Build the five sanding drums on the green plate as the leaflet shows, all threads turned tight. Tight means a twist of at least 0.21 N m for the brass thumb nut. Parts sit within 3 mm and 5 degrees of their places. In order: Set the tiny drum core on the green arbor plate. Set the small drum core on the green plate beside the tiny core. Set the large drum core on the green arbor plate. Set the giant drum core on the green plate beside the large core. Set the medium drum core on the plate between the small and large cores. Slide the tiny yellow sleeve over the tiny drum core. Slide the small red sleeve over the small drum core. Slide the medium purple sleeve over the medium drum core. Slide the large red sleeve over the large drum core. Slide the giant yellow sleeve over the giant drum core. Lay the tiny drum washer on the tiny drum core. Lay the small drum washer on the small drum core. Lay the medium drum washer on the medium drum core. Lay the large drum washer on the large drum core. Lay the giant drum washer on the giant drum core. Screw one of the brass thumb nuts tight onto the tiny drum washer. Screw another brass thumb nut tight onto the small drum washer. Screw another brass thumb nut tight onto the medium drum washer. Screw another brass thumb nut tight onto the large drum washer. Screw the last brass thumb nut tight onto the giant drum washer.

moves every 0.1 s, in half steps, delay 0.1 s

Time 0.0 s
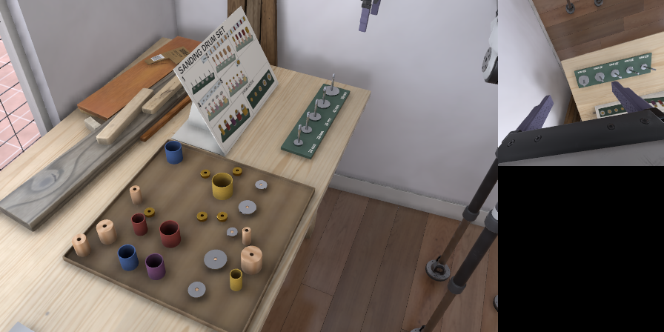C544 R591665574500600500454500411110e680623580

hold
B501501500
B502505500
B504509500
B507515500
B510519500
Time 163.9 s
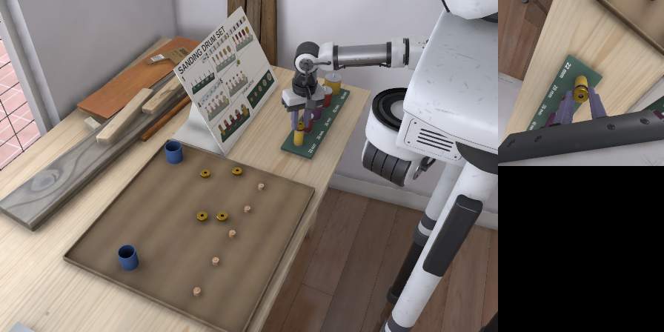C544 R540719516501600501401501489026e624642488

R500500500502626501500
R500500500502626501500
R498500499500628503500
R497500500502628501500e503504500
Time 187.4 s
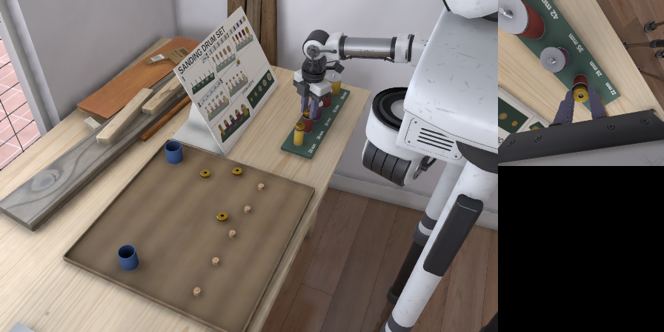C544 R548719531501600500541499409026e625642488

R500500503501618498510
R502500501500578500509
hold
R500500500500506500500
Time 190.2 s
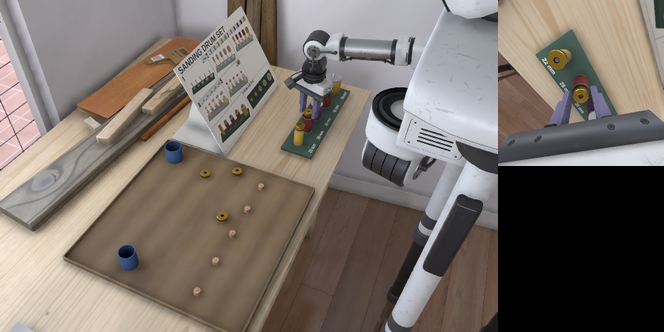C544 R548719531501600500415501553035e626645488

R500500500500372500500
R500500500500372500500e500506500
R500500500500374500500
R500500500500374500500
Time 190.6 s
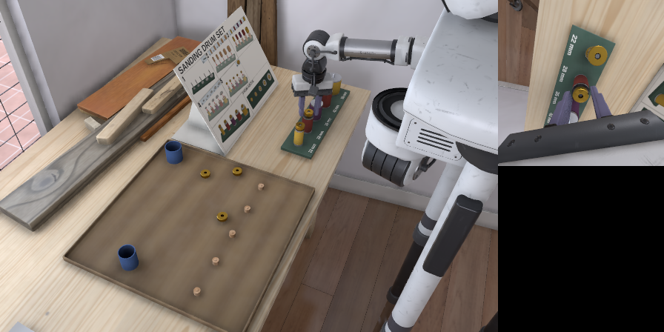C544 R548719531500600500406500467035e626646487

R500498500500382500482
R500500500500422500500
R500500500500468500500
hold
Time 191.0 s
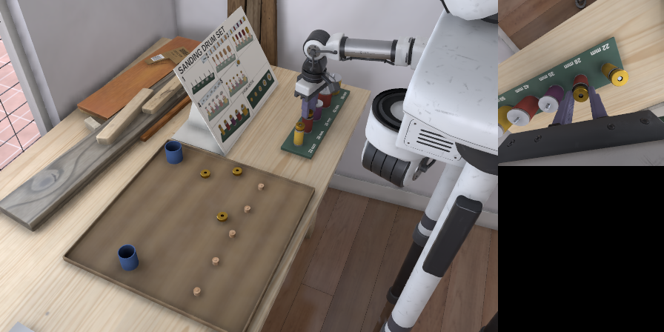C544 R548718531500600500438500422026e626646487

hold
hold
R500502500501550498500
R500502500500598500500e500502500
R500502500500624500500
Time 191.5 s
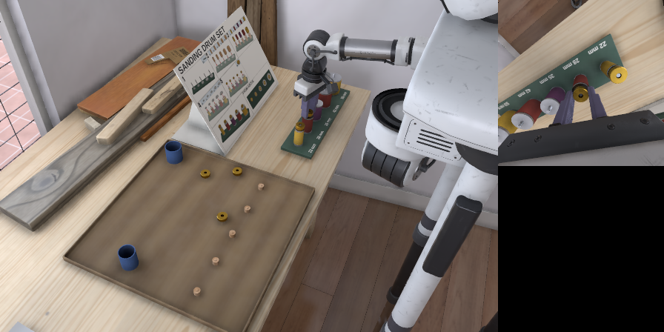C544 R548719531500600500423500437026e626646487

R500502500500626500500
R500502500500626500500
R500502500500626500500e499504502
R498502499500626500500
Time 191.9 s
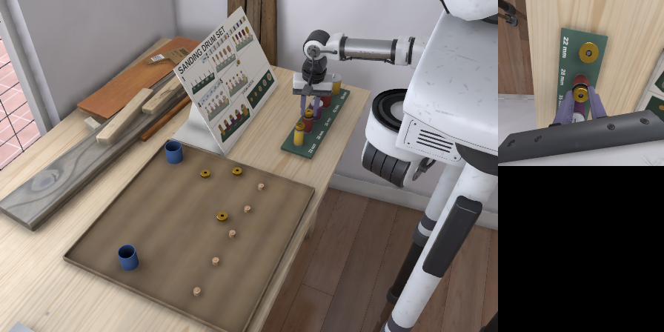C544 R548719531501600501404500530026e626646487

R498502499500628500500
R498502499500628500500
R497502500500626500500
R497502500500626500500
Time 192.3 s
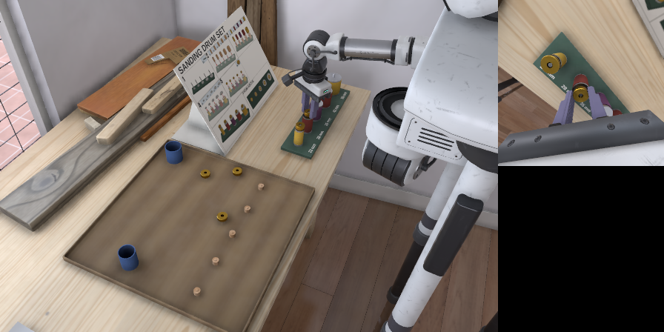C544 R548719531501600500453500588026e626645487

R497502500502626501500
R497502500502626501500e500504500
R497502500502626501500
R496502502502628501500
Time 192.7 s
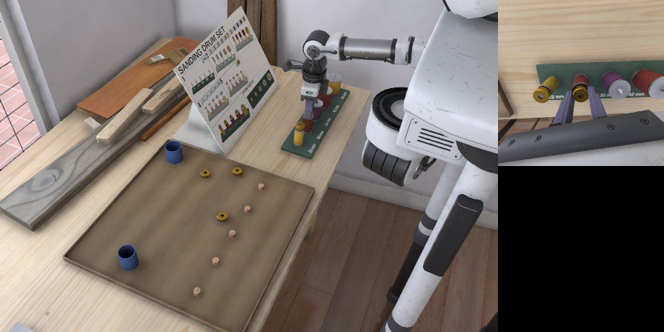C544 R548719531501600500548499588026e625645488

R498502503503628500500
R498502503503626500500
R498502503503626500500
R498502503501628498500
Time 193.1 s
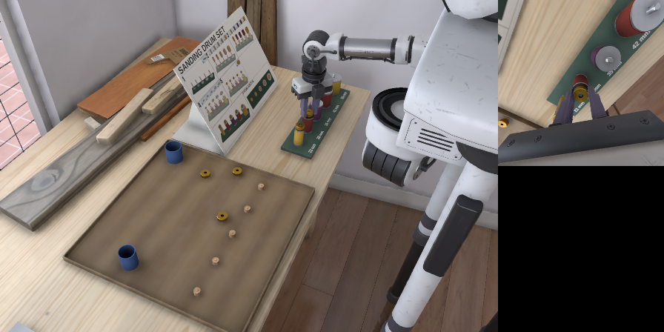C544 R548719531501600500598499518026e625644488

R498502503500628500500e500500500
R499502504500626500500
R500502503501626498500
R500502503501628498500e500496500
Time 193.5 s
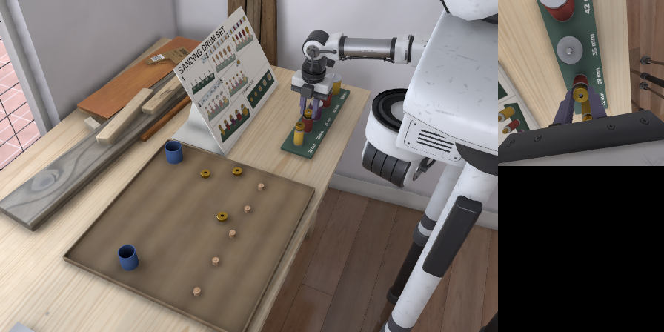C544 R548719531501600500576499435026e625643488

R500502503501628498500
R500502503500626500500
R500502503502618501510
R502502501500578500509e500500500
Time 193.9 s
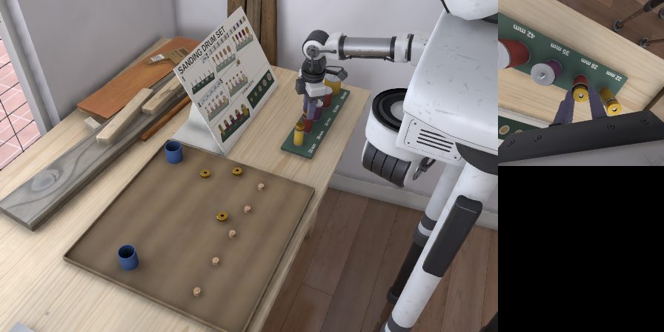C544 R548719531501600500500500400026e625642488

R502502501500534500500
hold
R500500500
hold
R500498500500490500500
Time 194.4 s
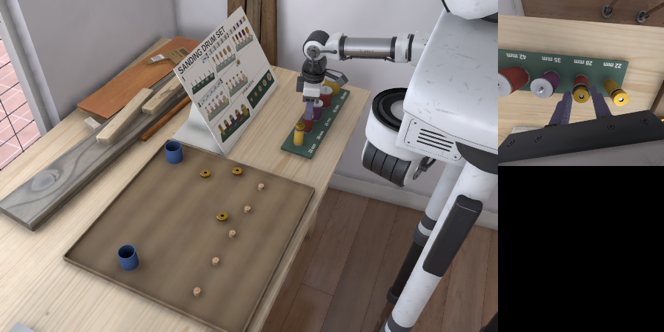C544 R548719531501600500485500401035e625642488

R500500500500450500500
R500500500500404500500
R500500500500378500500
R500500500500372500500
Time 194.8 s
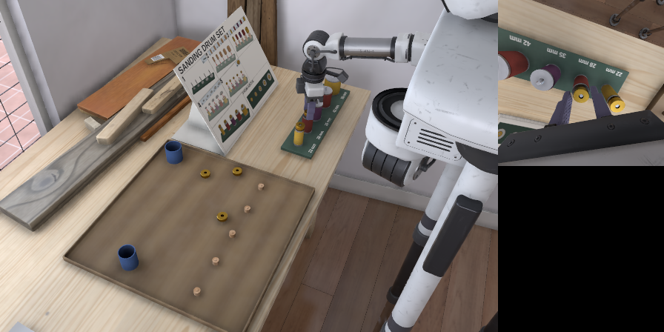C544 R548719531501600500529499404035e625643488

R500500500500372500500e499510502
R500500500500372500500
R500500500500372500500
R500500500500372500500
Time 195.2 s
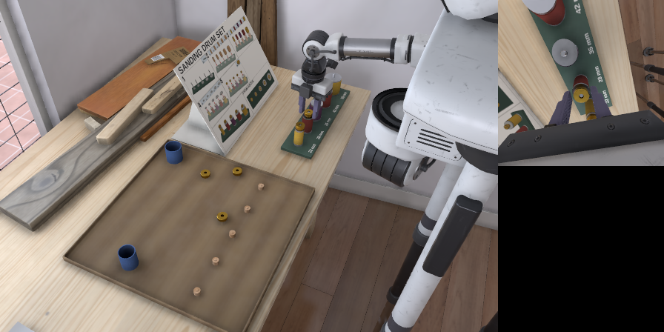C544 R548719531501600500593499462035e625644488

R500500500500370500500
R500500500500370500500
R500500500500372500500
R500500500500372500500
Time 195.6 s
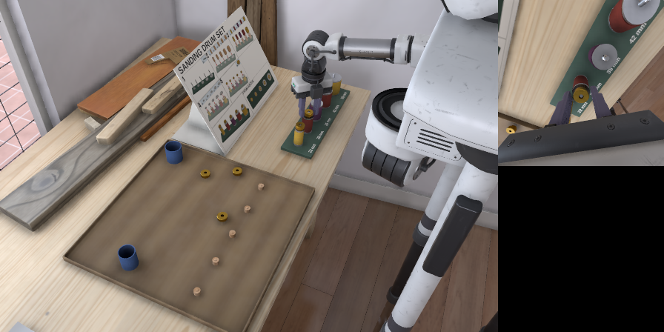C544 R548719531501600500587499550035e625644488

R500500500500372500500e504508498
R500500500500380500482
R500500500500422500500
R500500500500468500500
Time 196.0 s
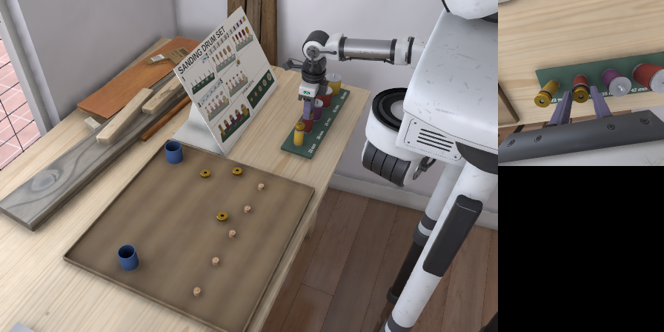C544 R548719531501600501520499598035e625645488

hold
hold
hold
R499500502500508500500
R499500502500550500500
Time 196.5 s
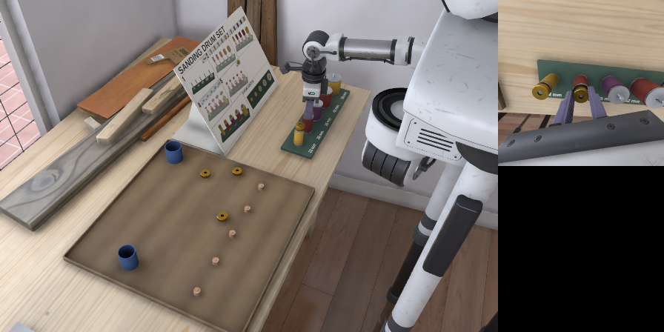C544 R548719531501600501515499599026e625645488

R500500500500596500500
R500500500500622500500
R500500500500628500500e500500500
R500500500500628500500
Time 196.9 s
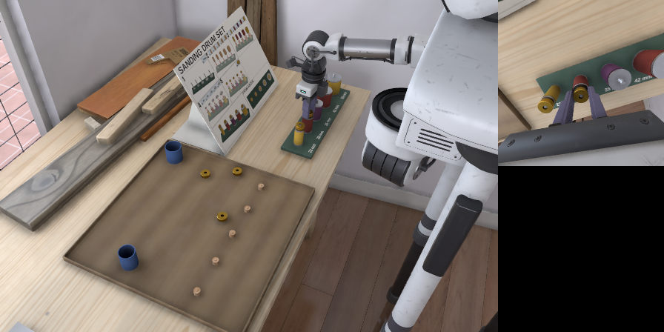C544 R548719531501600500572499570026e625644488

R500500500500628500500
R500500500500628500500
R500500500500630500500e500498500
R500500500502630501500
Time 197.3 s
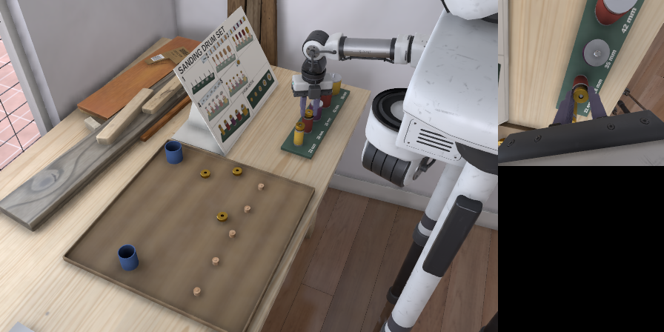C544 R548719531501600500600499498026e625644488

R500500500500620500500
R499500502500580500500
R499500502500536500500
hold
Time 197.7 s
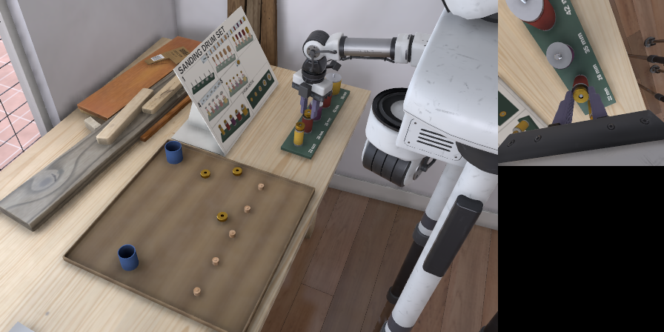C544 R548719531501600500570499428027e625643488

hold
R499500502500502500513
hold
hold
hold
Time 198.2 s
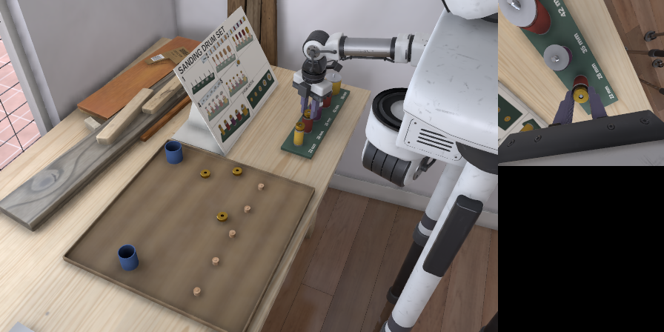C544 R548719531501600500568499427027e625643488

hold
hold
R500496497
R496478492500498500500
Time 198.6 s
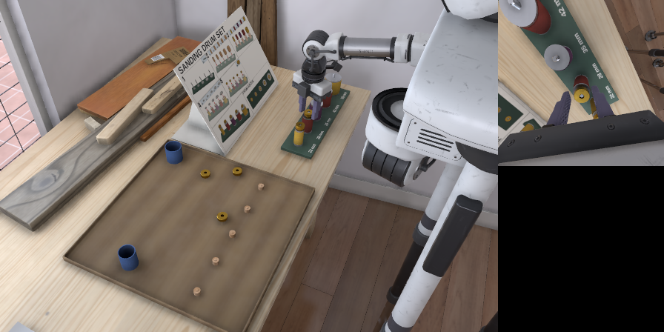C544 R548719531501600500568499427040e625643488

R488460483500494500500e498484499
R466456453500480500500e493482502
R442464421500462500503e483482509
R428478400500444500500e475488516
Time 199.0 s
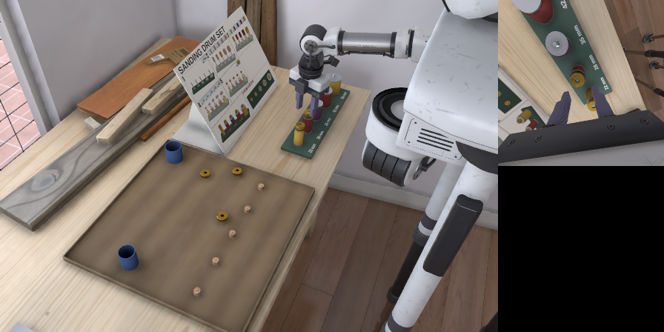C544 R543712525501600500575499433040e625640488

R423490394500434500500
R423500391500426500500
R422506393500420500500
R422512393497414500500
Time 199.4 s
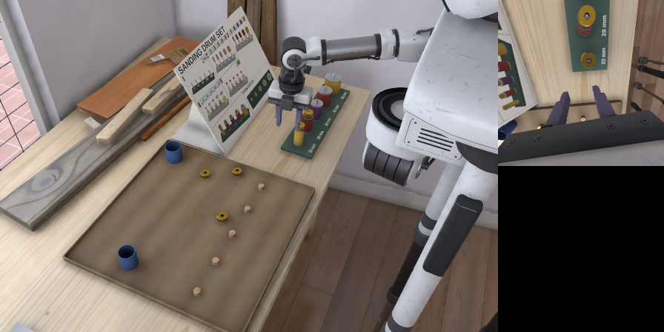C544 R526710501501600501598499482043e614638494

R422516393497412500500
R422518393499410502500
R423520394500410500500e395520537
R423524394500412500500e387524533
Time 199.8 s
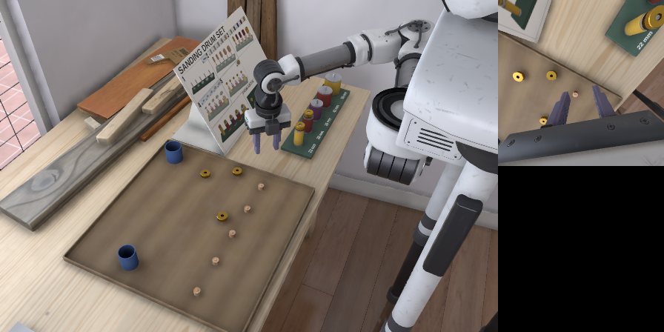C544 R512713482501600501593499537043e601640500

R425528395498416499500e373526525
R425532395499422502500
R426536396499428502500
R430540402499438502500
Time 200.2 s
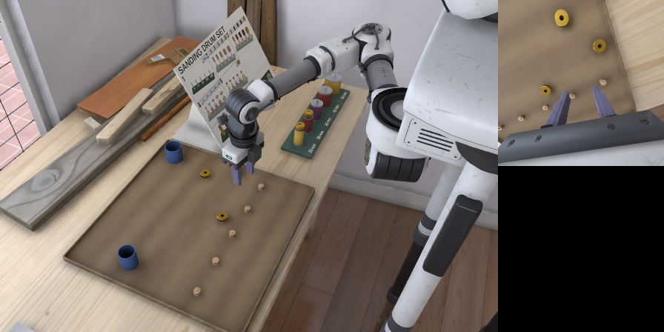C544 R495720457501600501552499585043e569646505

R436544414500450500500
R454544439500468500500
R474538465499484502500
R490520487
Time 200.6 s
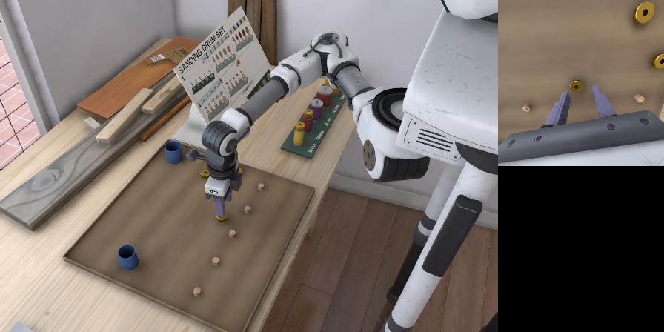C544 R485729444501600501528499596043e550651503

R498508496
R500500500500500500500
hold
hold
R499512502
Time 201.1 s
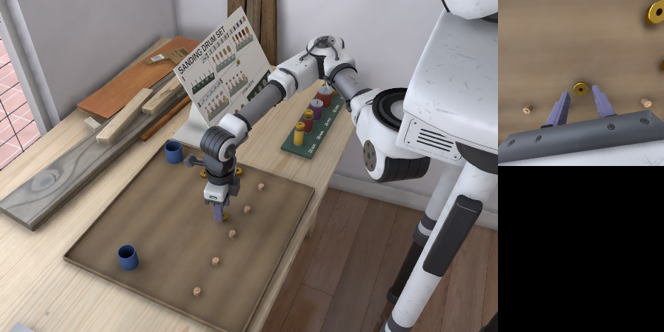C544 R484730443501600501528499596043e549652502

R500524500
R500530500
R501526498500500500490
R500518500
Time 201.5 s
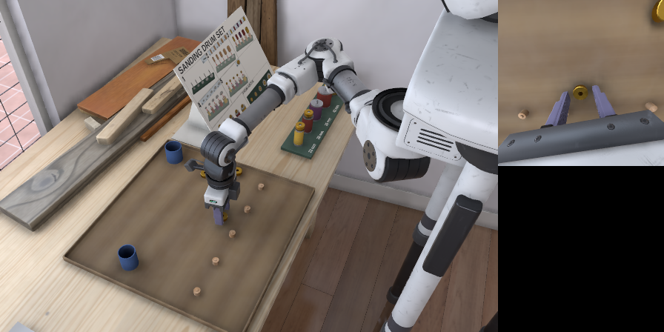C544 R484735443501600501528499596043e549654502

R500510500500500500460
R500502500500500500460
R500500500500500500460
R500498500500500500471
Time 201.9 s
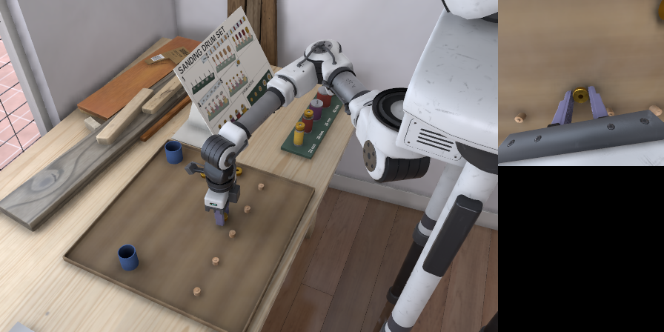C544 R484736443501600501528499596027e548655502

R499496502
R503476505
R510454516500496500500
R531438545500480500500
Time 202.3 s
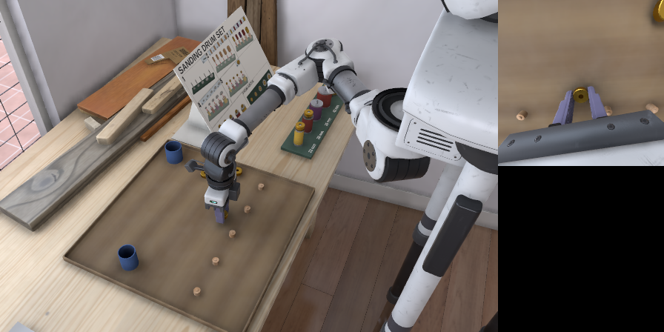C544 R485733444501600501528499596027e549654502

R552436576500460500500e604454516
R567444599500444500500
R574454607500434500500
R577462609500424500500
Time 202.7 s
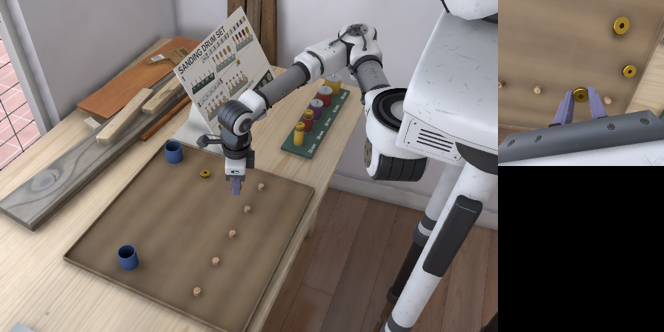C544 R498720463500600501492499600027e575643505

R576466611500416500500
R576472611501410498500
R577474612501406498500
R577478612501404498500
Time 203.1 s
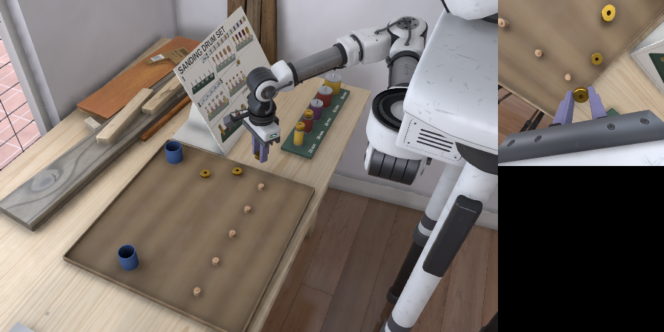C544 R513714485500600500436500577027e600638500

R578480615500402500500
R577482612500402500500
R579486613500404500500
R578488615503406500500
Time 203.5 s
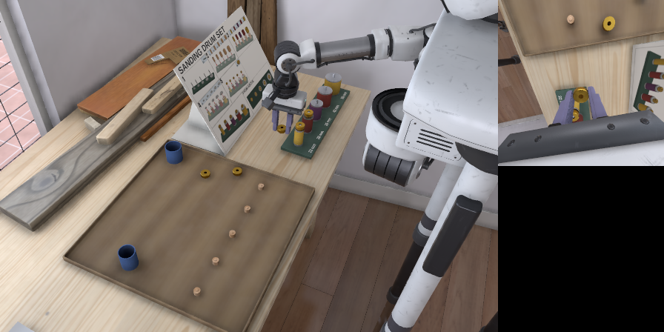C544 R529710508500600500402500521027e617638492

R578490615503410500500
R576494613501416498500
R577498612500424500500
R574506609500436500500
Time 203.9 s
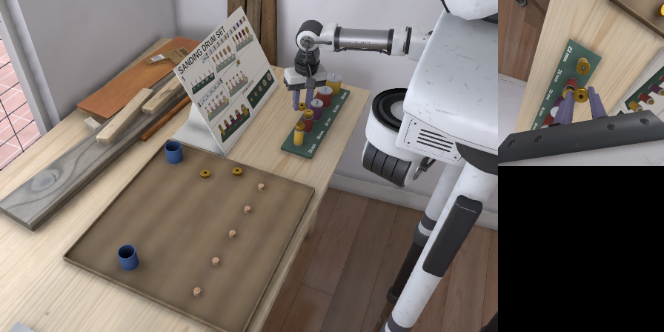C544 R545709531500600499407500463027e624640488

R569514600501446498500
R550524572501464498500
R528528542503482500500
R509520517
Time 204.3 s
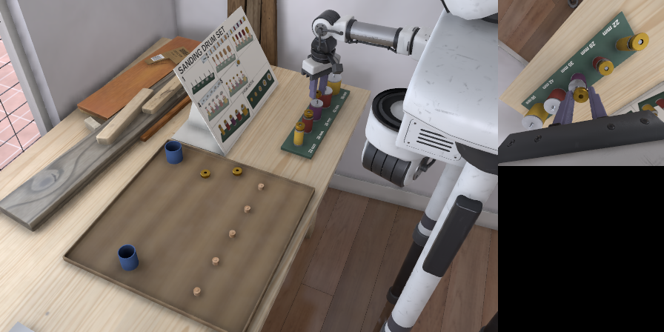C544 R556713546500600499420500440027e624644488

hold
R499502502
R500500500
R500500500
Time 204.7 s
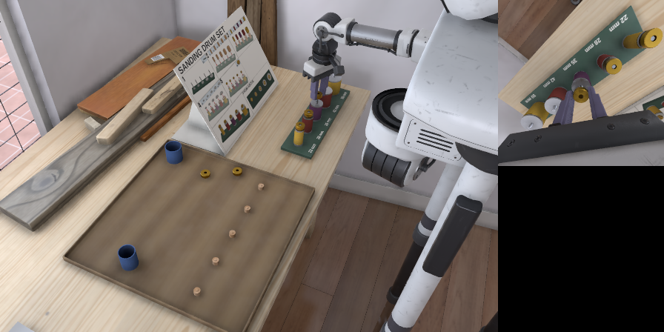C544 R557714547500600500420500440027e624645488

R498502499
R497508500
R497514500
R500516500
R500516500
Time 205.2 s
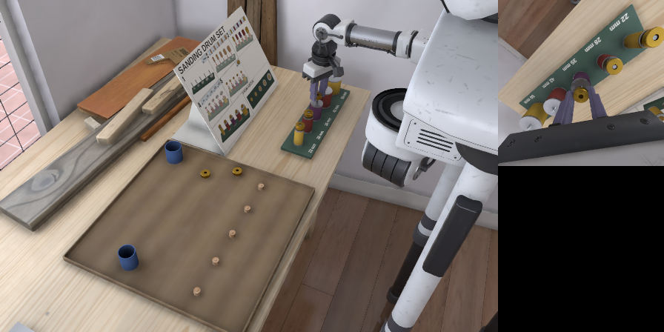C544 R556716547500600500420500440027e624646489

R500514500
R500508500
hold
hold
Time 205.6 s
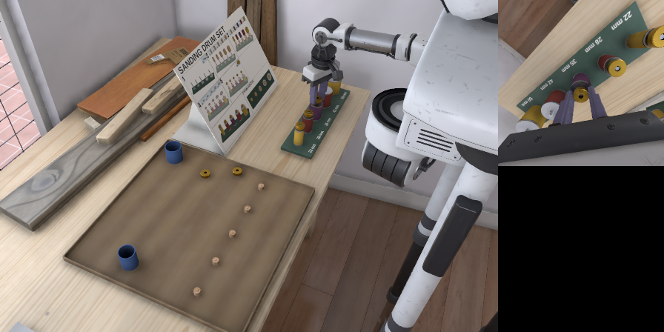C544 R556718547500600500420500440026e624647489

R500500500500548500500e499506502
R500500500500596500500
R500500500500622500500
R500500500500624500500
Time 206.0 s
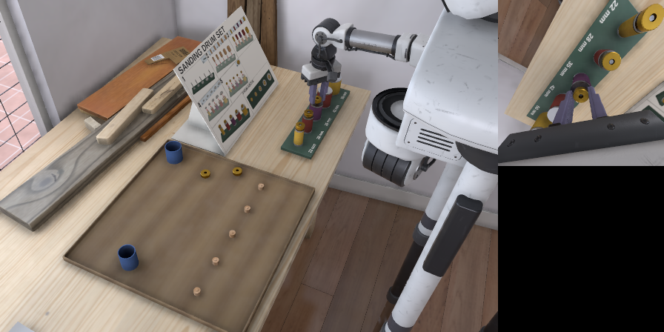C544 R557718547500600500403500478026e624647489

R500500500500626500500
R499500502500626500500
R499500502500626500500
R499500502500626500500
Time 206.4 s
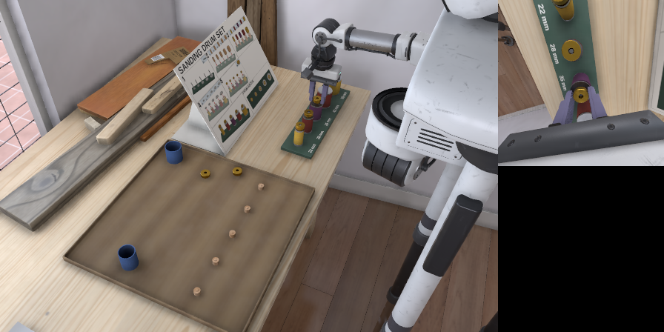C544 R557718547501600500414500552026e624646489

R499500502500626500500e500502500
R499500502500626500500
R499500502500626500500
R499500502500626500500
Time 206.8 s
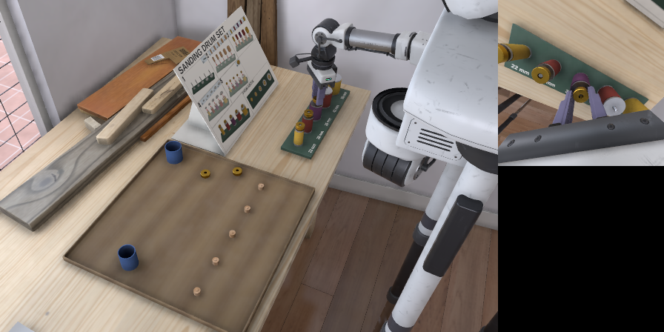C544 R557718547501600500496500600026e624645489

R499500502502626501500
R499500502502624501500
R499500502500624500500
R499500502500626500500
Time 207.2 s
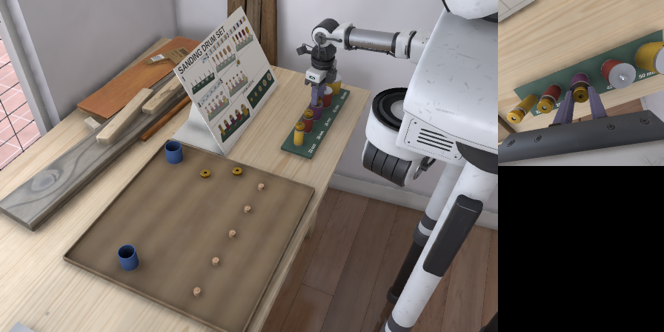C544 R557718547501600500574499567026e623644489

R499500502502626501500
R499500502502626501500e500498500
R499500502500626500500
R499500502500626500500
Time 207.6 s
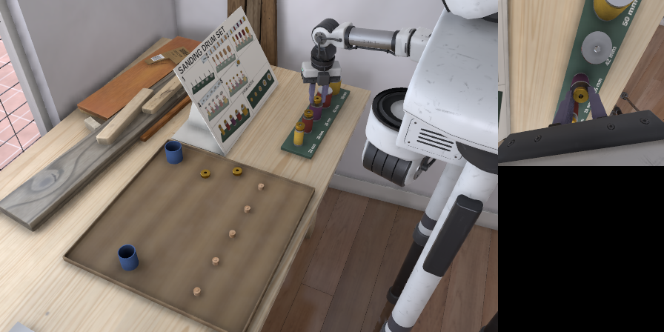C544 R557718547501600500599499486026e623643489

R499500502500626500500
R499500502500626500500
R499500502500626500500
R499500502500626500500
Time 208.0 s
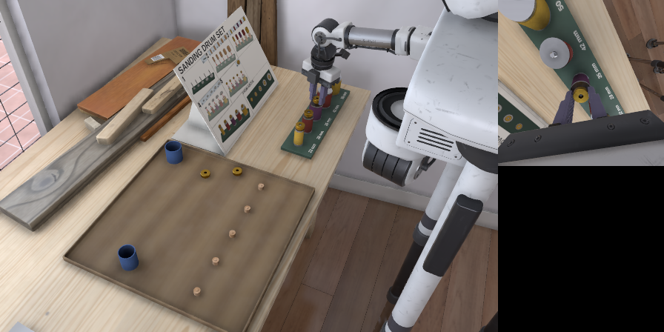C544 R556718547501600500552499415026e622640489

R499500502500626500500e501496498
R500500500500618500510
R500500500500576500508
R500500500500532500500
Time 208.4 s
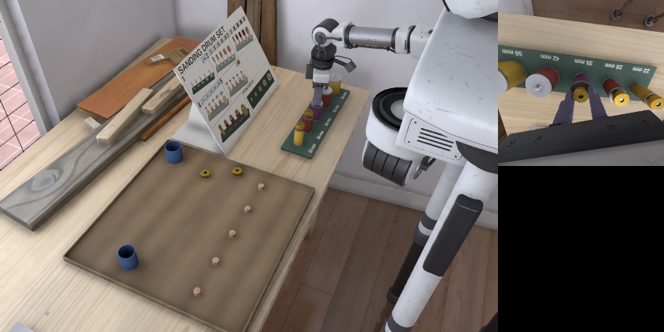C544 R556718547500600500472500404026e622639489

hold
hold
hold
R500500500500492500500
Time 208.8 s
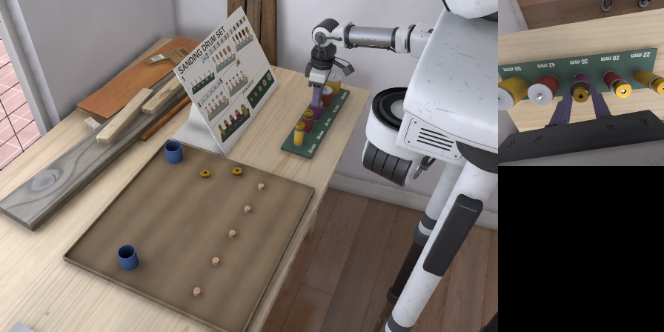C544 R556718547500600500466500406034e622639489

R500500500500450500500
R500500500500404500500
R500500500500380500500
R500500500500374500500
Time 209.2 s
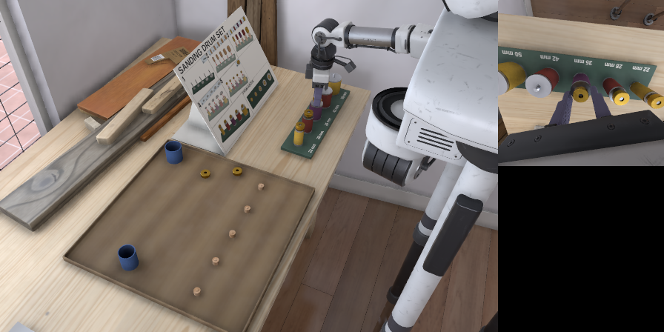C544 R556718547500600500509500400034e622640489

R502500501500374500500
R502500501500374500500
R500500500500374500500
R500500500500372500500
